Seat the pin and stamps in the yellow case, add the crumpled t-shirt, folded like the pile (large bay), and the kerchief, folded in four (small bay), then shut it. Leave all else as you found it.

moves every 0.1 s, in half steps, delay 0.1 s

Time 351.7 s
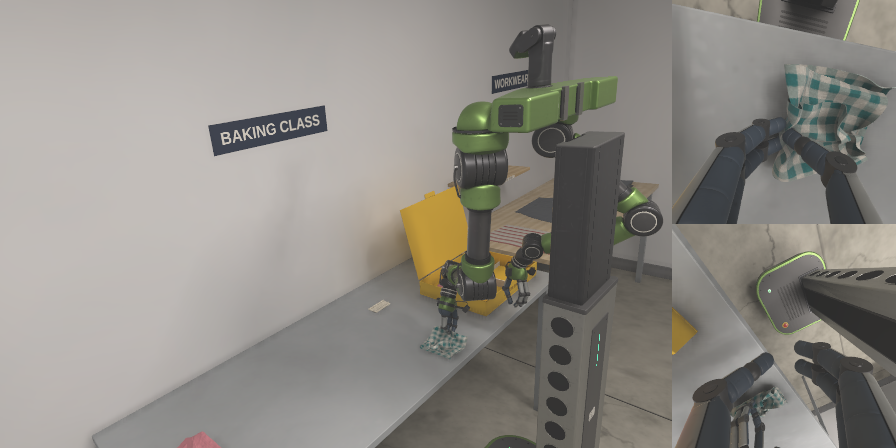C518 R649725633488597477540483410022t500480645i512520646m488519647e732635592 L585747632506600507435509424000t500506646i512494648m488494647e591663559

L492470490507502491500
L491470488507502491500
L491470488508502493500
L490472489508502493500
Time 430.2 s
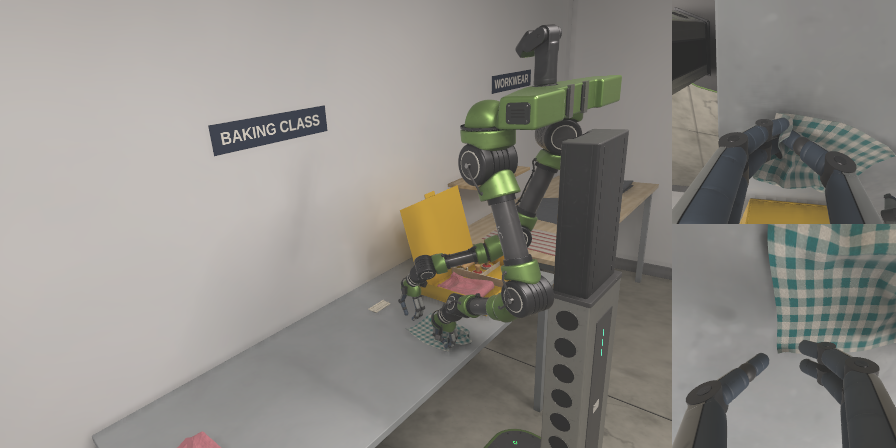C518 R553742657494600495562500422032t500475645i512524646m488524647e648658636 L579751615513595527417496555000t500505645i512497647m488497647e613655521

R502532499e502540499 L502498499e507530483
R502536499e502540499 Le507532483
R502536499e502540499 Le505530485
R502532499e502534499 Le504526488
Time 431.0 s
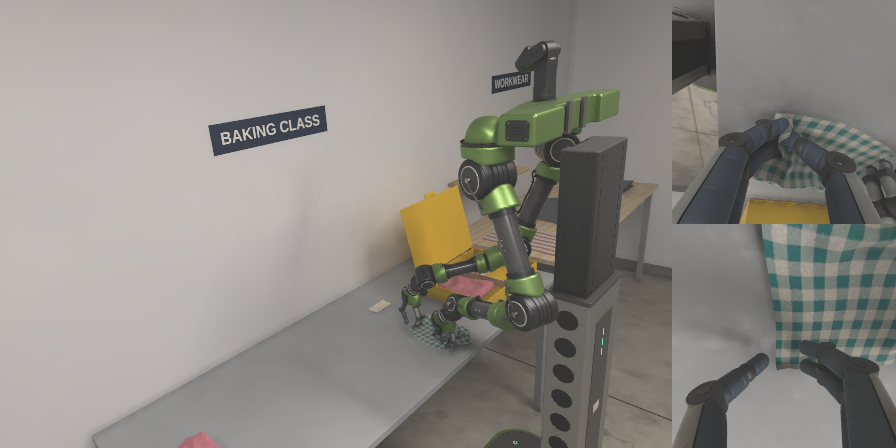C518 R553752657494600495562500422032t500475645i512524646m488524647e648668636 L579751615513595527417496555000t500505645i512497647m488497647e614663517

hold
R501502496
R497506492501500497500
R493510488503500497500
R491510488505500496500
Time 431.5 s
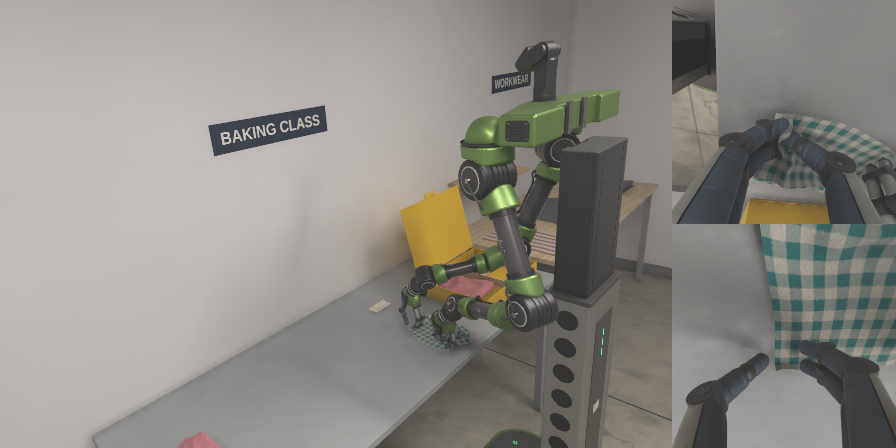C518 R553753656495600495562499422032t500475645i512524646m488524647e646668636 L579751615513595527417496555000t500505645i512497647m488497647e614663517

R495508491
R499508496
R502506499
R502506499
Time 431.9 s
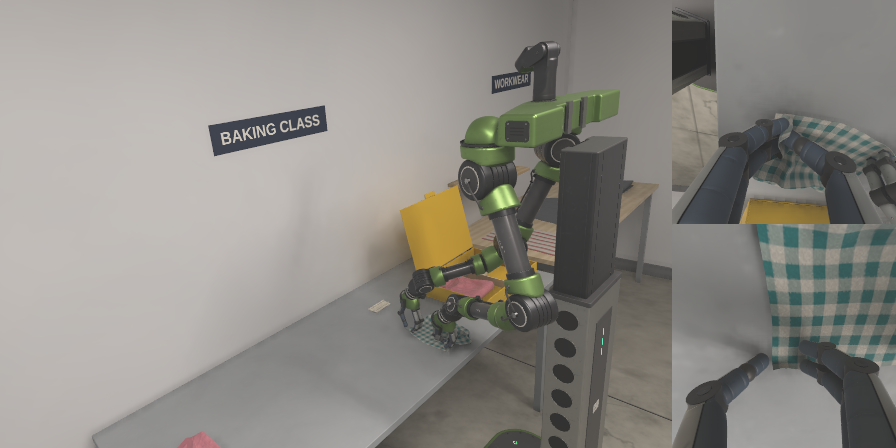C518 R551755655497600497562500422032t500475645i512524646m488524647e644667636 L578751615514595527417496555000t500505645i512497647m488497647e614663517

hold
hold
hold
Rt500503500i500496500m500496500
R504500499t500504500i500495500m500495500
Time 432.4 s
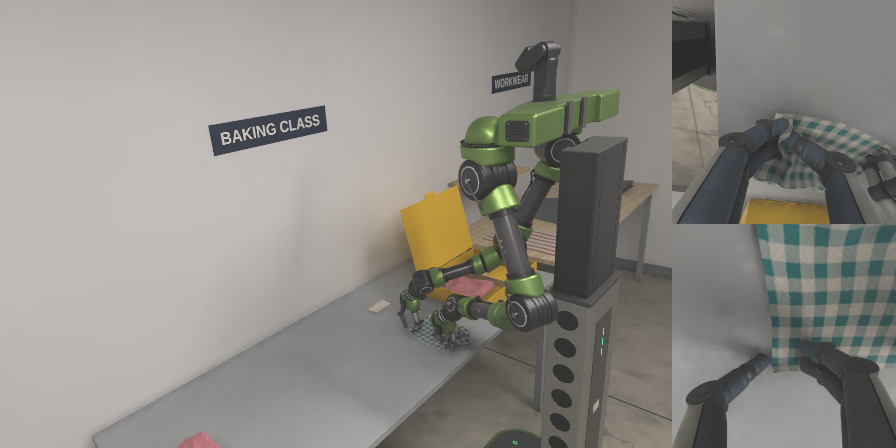C518 R551755655496600497562500422032t500475645i512524646m488524647e644667636 L579751615513595527417496555000t500505645i512497647m488497647e614663517

R505500496t500504500
R507500495t500504500i500495500m500495500
R507500495t500504500i500496500m500495500
R505498496t500504500i500496500m500495500
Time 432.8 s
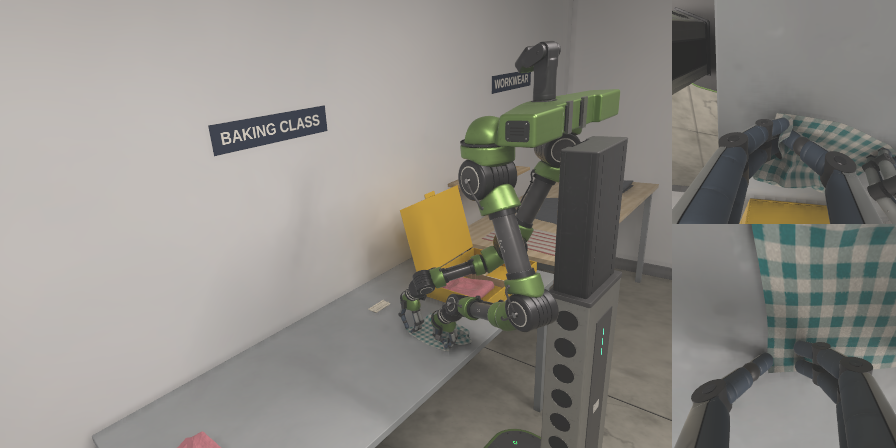C518 R552756654496600497562500422021t500480645i512518646m488518647e644667635 L579751615513595527417496555000t500505645i512497647m488497647e614663517

R505498496t500504500i500496500m500495500
R505498496t500504500i500496500m500495500
Rt500504500i500496500m500495500
Rt500504500i500496500m500495500
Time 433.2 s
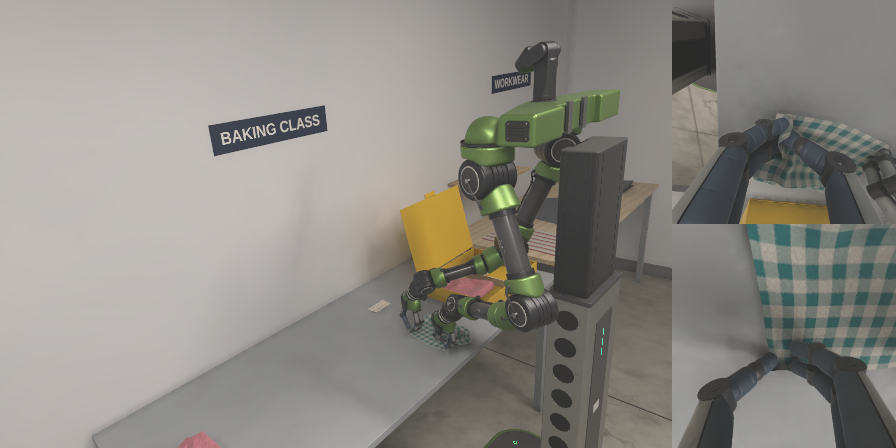C518 R552755653496600497562500422010t500485645i512514646m488512647e645667635 L579751615514595527417496555000t500505645i512497647m488497647e614663517

Rt500504500i500496500m500495500
R502500499t500504500i500496500m500495500
Rt500504500i500495500m500495500
Rt500504500i500495500m500495500
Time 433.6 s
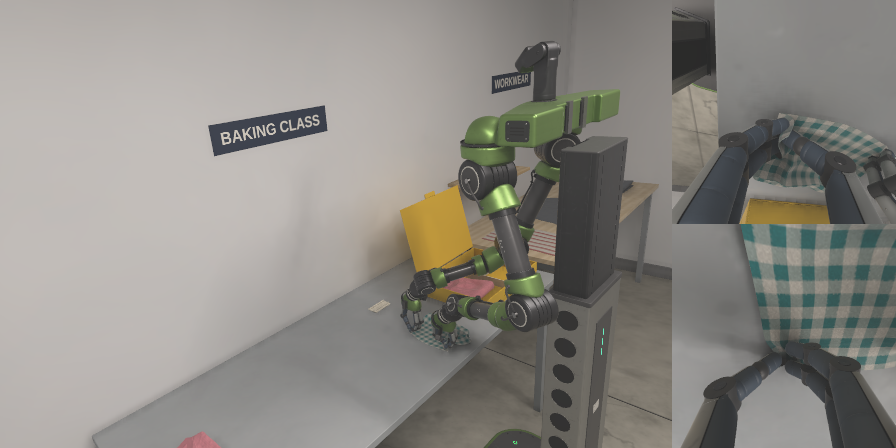C518 R553756653496600497562500422001t500490645i512509646m488506647e645667635 L579751615513595527417496555000t500505645i512497647m488497647e614663517

Rt500504500i500495500m500494500
Rt500505500i500495500
Rt500505500i500495500
Rt500504500i500495500m500497499
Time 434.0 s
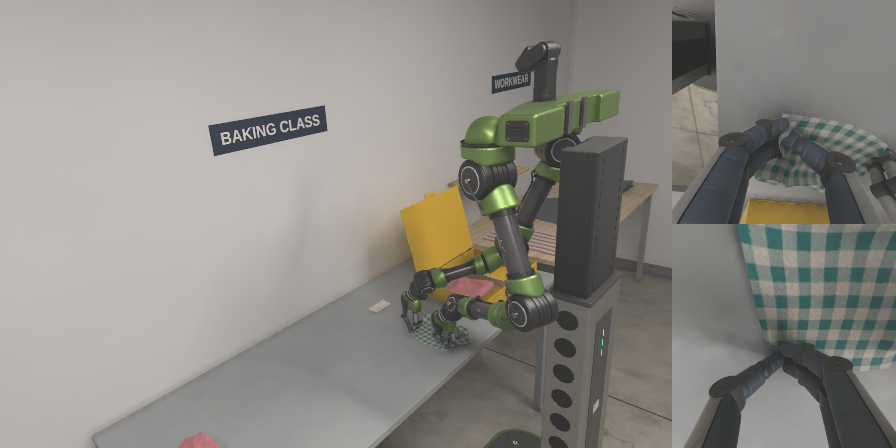C518 R552755653496600497562500422000t500492646i512504647m488505648e645667635 L579751615513595527417496555000t500505645i512497647m488497647e614663517

Rt500511495i500493497m500489495
Rt500519489i500486493m500482491
Rt500525484i500481489m500477487
Rt500523486m500477488
